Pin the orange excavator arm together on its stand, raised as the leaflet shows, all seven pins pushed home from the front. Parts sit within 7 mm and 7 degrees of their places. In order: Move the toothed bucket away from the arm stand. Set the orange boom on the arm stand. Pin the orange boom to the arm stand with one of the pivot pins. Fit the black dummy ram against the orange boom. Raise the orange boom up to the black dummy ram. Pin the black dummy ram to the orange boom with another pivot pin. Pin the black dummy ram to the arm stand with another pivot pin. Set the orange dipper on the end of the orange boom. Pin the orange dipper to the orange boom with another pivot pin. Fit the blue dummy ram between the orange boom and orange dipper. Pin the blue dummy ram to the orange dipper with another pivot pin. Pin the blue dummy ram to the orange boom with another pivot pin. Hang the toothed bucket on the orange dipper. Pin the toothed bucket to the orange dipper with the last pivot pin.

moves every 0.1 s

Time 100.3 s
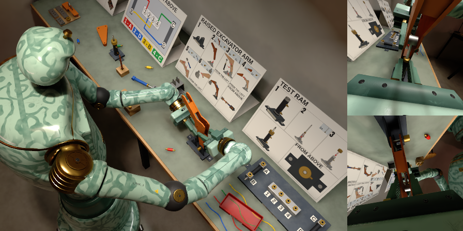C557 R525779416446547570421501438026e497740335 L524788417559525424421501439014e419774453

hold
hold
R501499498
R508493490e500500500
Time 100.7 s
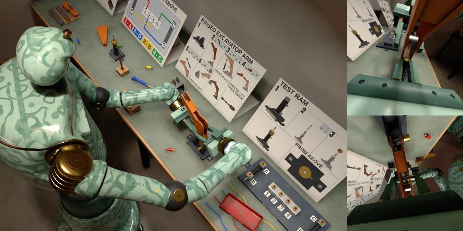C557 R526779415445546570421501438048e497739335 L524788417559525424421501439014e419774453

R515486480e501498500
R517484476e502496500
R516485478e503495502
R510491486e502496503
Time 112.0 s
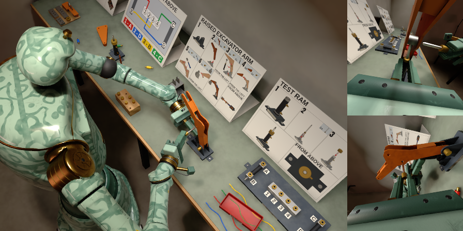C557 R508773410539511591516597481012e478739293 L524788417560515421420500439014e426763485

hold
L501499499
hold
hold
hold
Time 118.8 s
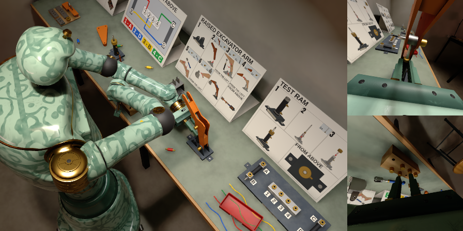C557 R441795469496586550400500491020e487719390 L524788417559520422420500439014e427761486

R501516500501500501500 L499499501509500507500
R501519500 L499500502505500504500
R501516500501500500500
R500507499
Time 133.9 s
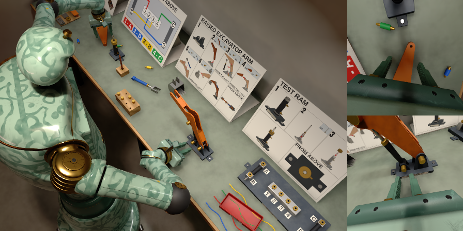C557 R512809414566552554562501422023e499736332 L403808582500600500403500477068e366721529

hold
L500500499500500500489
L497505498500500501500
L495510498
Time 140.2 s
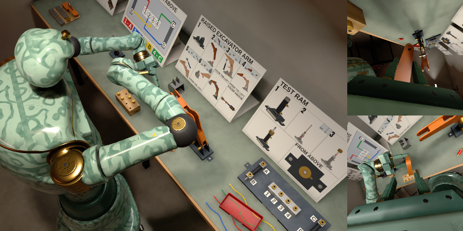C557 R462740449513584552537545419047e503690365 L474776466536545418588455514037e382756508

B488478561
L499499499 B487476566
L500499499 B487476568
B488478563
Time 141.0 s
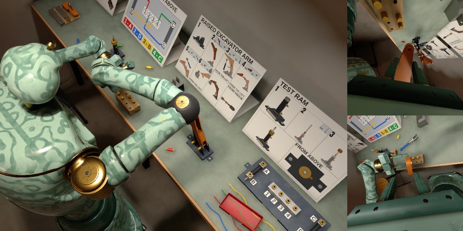C557 R439740449496584554561545435047e505690383 L445776469561545435578454542037e344756479

hold
hold
hold
hold
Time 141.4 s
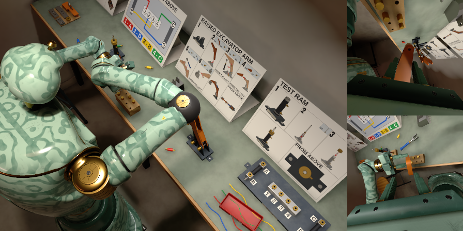C557 R439740449495584554562545435047e505690383 L445776469561545435578455543037e344756479

R498519499
R497536499500501499500
R498527499
R499509499
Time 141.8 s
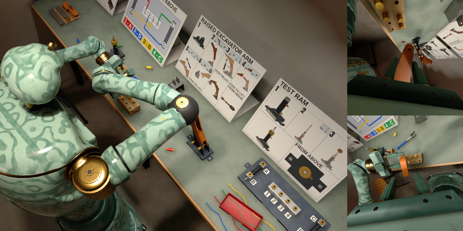C557 R439750449496584554561544435047e505697385 L445776469561545435578455542037e344756479

hold
hold
R499508504
R498516510499500501495
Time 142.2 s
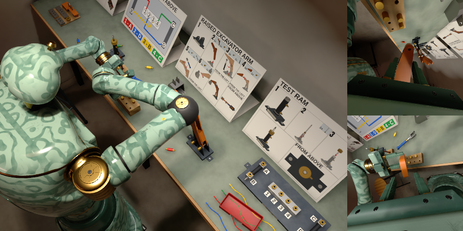C557 R438752449497584554562544435047e505698386 L445776469561545435578455542037e344756479

R497520513
R498521513500500501494
R498522513
R499520512500499500497
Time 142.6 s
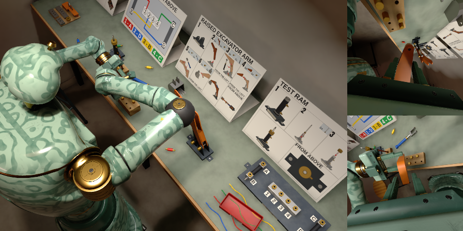C557 R438760455495585553561544434036e502706389 L445776469561545435578455542037e344756479

R499516509
R499511507501500500500
R499506503
hold
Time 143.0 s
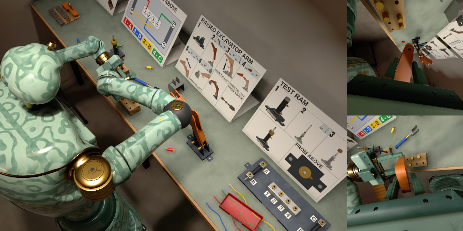C557 R437767459495584553561545435033e501710390 L445776469561545435578455542037e344756479

hold
R500499500500500500467
hold
hold
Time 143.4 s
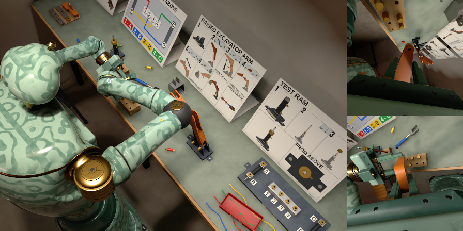C557 R437767459495584553561545435017e501710390 L445776469561545435578455543037e344756479

hold
hold
hold
L500500499500500500524
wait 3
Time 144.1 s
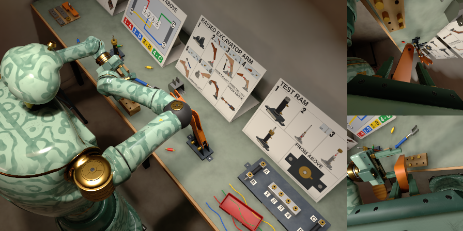C557 R437767459495585553561545435017e501710390 L445776469561545435578455543061e344757479

L496497504
L489492511
L484490517501500502500
L481491521501499506500
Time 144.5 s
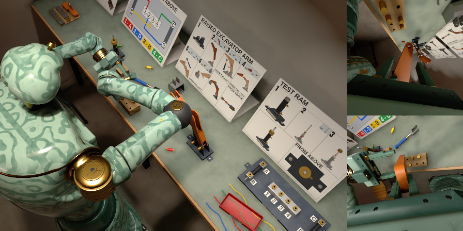C557 R437767459495584553561545435017e501710390 L442774472561545435578455543061e341753481

R505500500498504501500 L489502516503496514487
R513501501494511504500 L505522502505493524500
R523502502490519507500 L517536493507490529477
R531503503487526509500 L520538491509488530500
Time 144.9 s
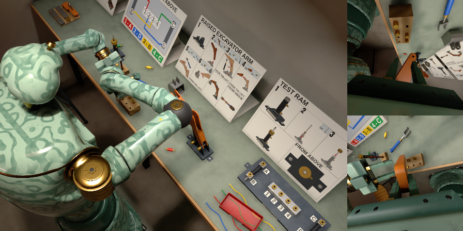C557 R443768460498589546547541422017e501709390 L441781476549567444585479549024e346749485

R535503504485530508500 L516533492510488527500
R536502504484532506500 L512526494509490521500
R536502504485534505500 L508517496506493513500
R535502504486534503500 L503507499503496506500
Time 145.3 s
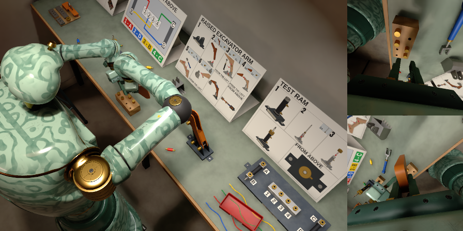C557 R459769462504597522499523403017e500704391 L447793473531586459580499560024e359748487

R536501504487534500500 L500501499
R535501504487534498500
R536501504487534496500
R536501504488534494500
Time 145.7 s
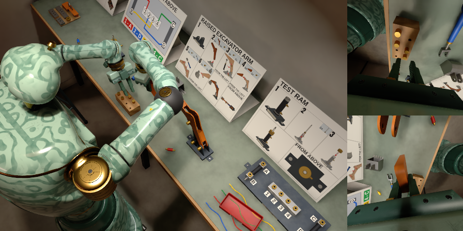C557 R474771463511599497450503414017e493701397 L447794473530587461580500561024e359748487

R532501504490530493500
R525501503492524493500
R517500501495515494500
R507499500498506497500
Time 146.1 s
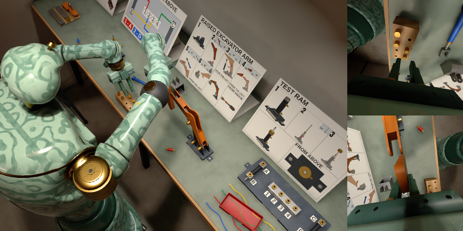C557 R485771465514597480423499437017e482704404 L447794473530587461580500561024e359748487

hold
hold
hold
R504504495 L499507501499500500497
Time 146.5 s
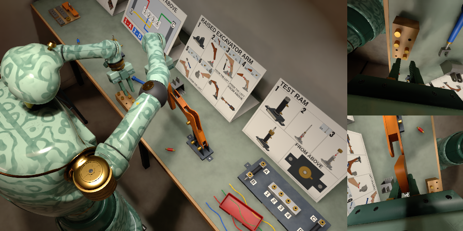C557 R486771465516597479421500439017e481704405 L447794473530587461580500561024e359748487

R508507490501500499500 L499515501499499500500
R506505492 L499519500
L499518499
R499499500 L499511500
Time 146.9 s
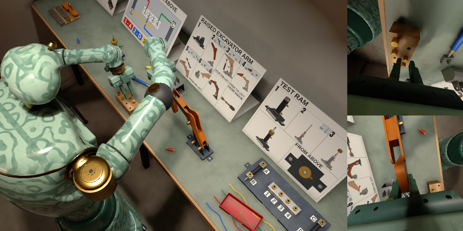C557 R489773462516597480421501439017e486704402 L447802473530586460579501561021e359751485

hold
hold
L500499500500500500479
hold
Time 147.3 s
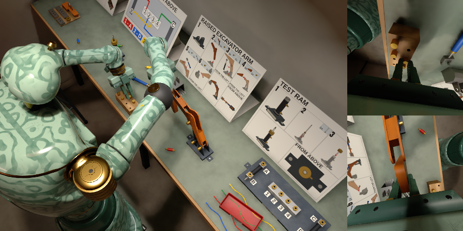C557 R489773462516597480421501439017e486704402 L447802474530586460579501561013e359752485

hold
hold
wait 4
R500499499 L500490500
R501499499500500501500 L500479500
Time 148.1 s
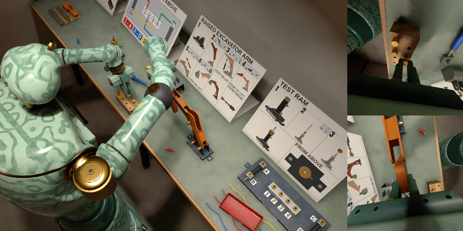C557 R489773462516597480421501439017e486704402 L447799474530586460579501561012e359751485

R502499498 L500467499501500499500
R502499497 L503460497503500497500
L516463487510498489500
R501499499 L529470476518497480500e500512493
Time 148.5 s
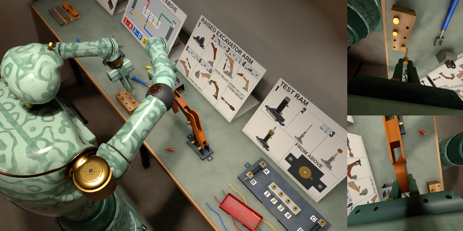C557 R489773462515597480421500439017e487704402 L452784470541586471577484562012e358746488

R500500498 L535477468523499475500e505524484
R500499497 L536482465526500473500
R501499497 L534487463528502474500
R501500498 L532489463529504475500
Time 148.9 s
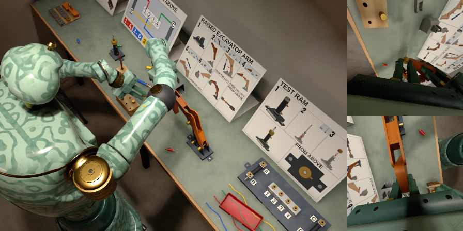C557 R490774461515597480421500439017e488704401 L467777455572570501563435543012e362758479

L530489464530506475500
R500499499 L527489466530507475500
L524485470530508475500
L522482476529508476500
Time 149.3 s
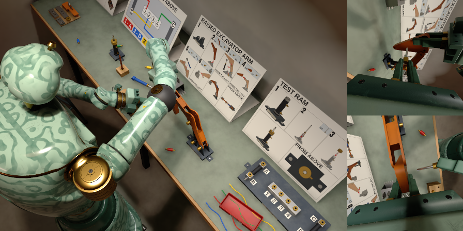C557 R490774461515597480421500439017e488704401 L479771442592535516535406501012e367769467

R500499500 L516481484523507479500
L510483491516506484500
L505490496509504491500
hold
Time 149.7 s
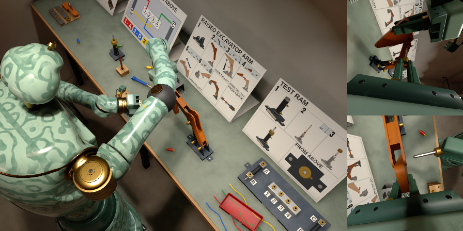C557 R490774461515597480421500439017e488704401 L483765438598513514516403480012e367770465

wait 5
L499500500
hold
L500500500
hold
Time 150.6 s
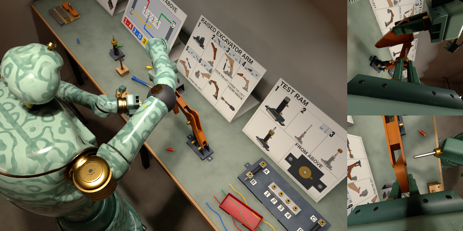C557 R490774461515597480421500439017e488704401 L483766439598513514516403480012e367770465

R501500497 L501499500501499499500
R504501494499500499500 L503500502
R507502491 L503500502
R507502490
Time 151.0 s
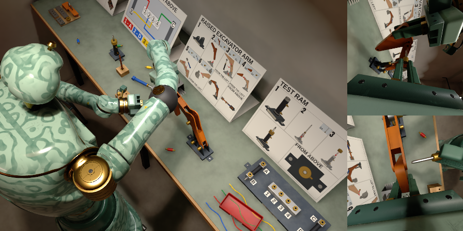C557 R492775459516597480421500439017e490704399 L484766439598512515515403479012e368770465

R505501493
hold
R499499499
hold
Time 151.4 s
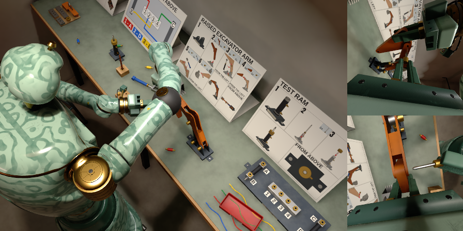C557 R493775457516597479421500439017e492704398 L484766439598512515515403480012e368770465

hold
hold
hold
L500499499
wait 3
L501499501
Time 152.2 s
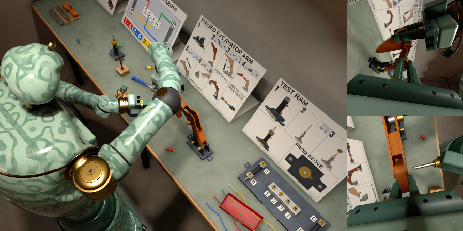C557 R493775457516597479421500439017e492704398 L485766439598512515515403480012e368770465

L503499502499500500500
L505499504
L507499505
L507499506
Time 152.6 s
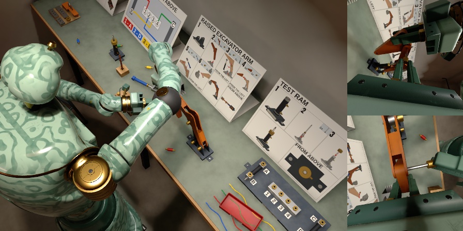C557 R493775457516597479421500439017e492704398 L487765441598512515515403480012e370770465

L507499506
hold
hold
hold
hold
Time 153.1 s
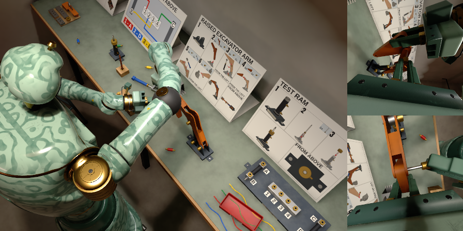C557 R493775457516597479421500439017e492704398 L489765443598513515515403481012e371769466

L505499503
L509499507
L511499508
L510499507
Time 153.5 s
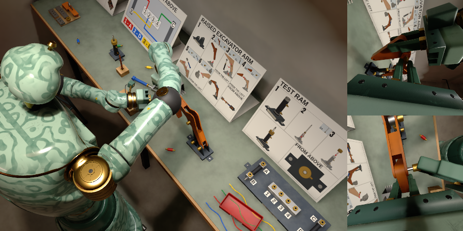C557 R493775457516597479421500439017e492704398 L492765445598513515515403481012e373768467

L507499505
L504499503
L502499502
L501499501501500500512
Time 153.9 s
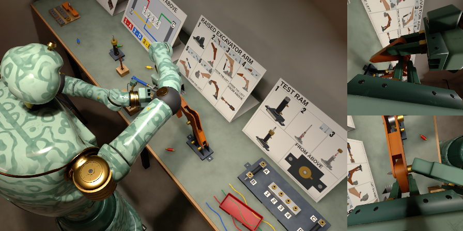C557 R493775457516597479421500439017e492704398 L494765447598513514515403480017e375767467

hold
L500500499500500500500
hold
L498500498
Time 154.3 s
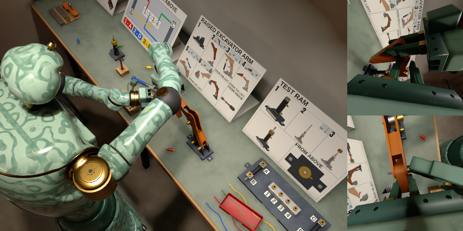C557 R493775457516597479421500439017e492704398 L494765447598513515515403480024e375767468

L489500492
L481500486e487504498
L486499489
hold
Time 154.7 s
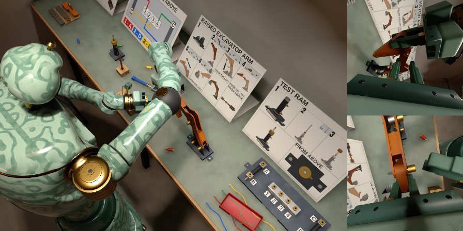C557 R493775457516597480421500439017e492704398 L489765443598513515515403480024e371768467

hold
L500500500
hold
L499499500500500500476
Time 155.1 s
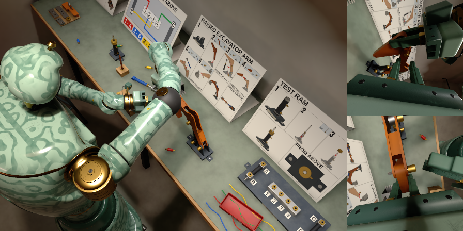C557 R493775457516597479421500439017e492704398 L489765443598513515515403480024e371768467

hold
hold
L500500499
L500500500
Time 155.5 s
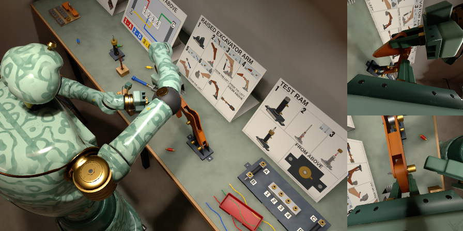C557 R493775457516597479421500439017e492704398 L489765443598513515516403480000e371768467

L504500503
L508500507
L508500506
L506500504
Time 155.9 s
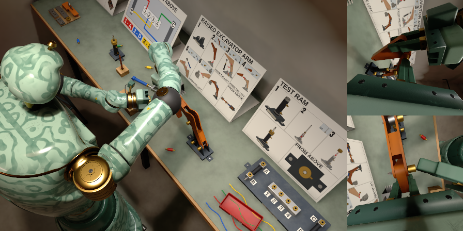C557 R493775457516597479421500439017e492704398 L492766445598513515516403480000e373767467

L503499502
hold
hold
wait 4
R499499499500500500519
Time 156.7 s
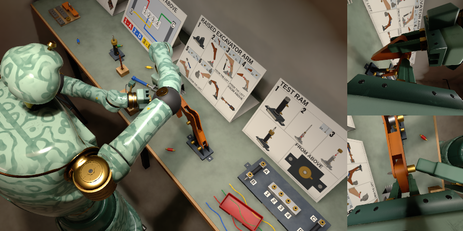C557 R493775457516597479421500439017e492704398 L493766445598513514516403480000e374767468

hold
hold
hold
L495500496
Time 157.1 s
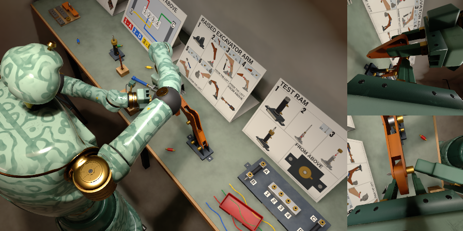C557 R493775457516597479421500439036e492703398 L493766446598513515515403480000e374767468

L486500489
R498495501 L484499488
R497486503 L491499494
R496475505 L498500498
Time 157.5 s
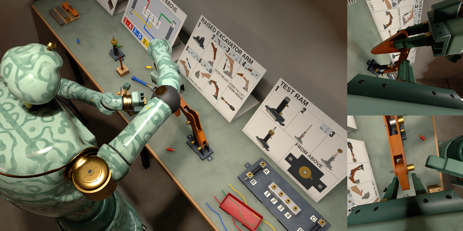C557 R492771458516597479421500439036e492702398 L488765442598513515516403480000e370769466

R494466507
R494461507
R495460505
R496464503
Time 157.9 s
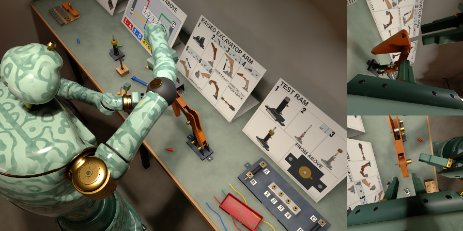C557 R490754461516597480421500439036e489694399 L488766442598513515515403480000e370769466

R499471501
R500481499
R500492499
hold
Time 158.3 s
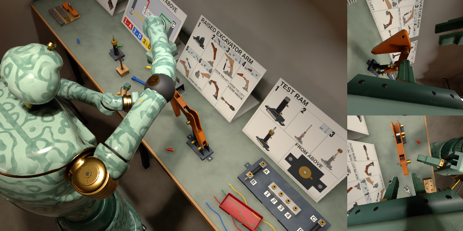C557 R490748461516597479421500439036e487689399 L488766442598513515516403480000e370769466

hold
B500502497
B500507487
B500515472
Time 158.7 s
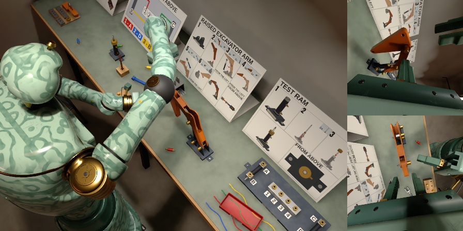C557 R491748459515597479419500441036e487689399 L489766441598513512515403480000e371769467

B501522458
B501528446
B502533437
B502536432
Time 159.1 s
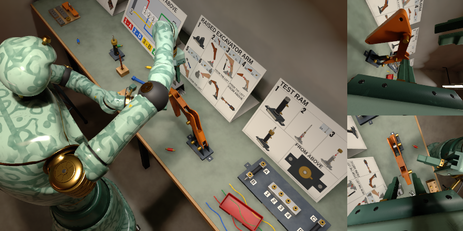C557 R497748451512597477410500456036e483689393 L491766433599513495511403477000e379769479

B502538430
B502537430
B502534435
B502530443
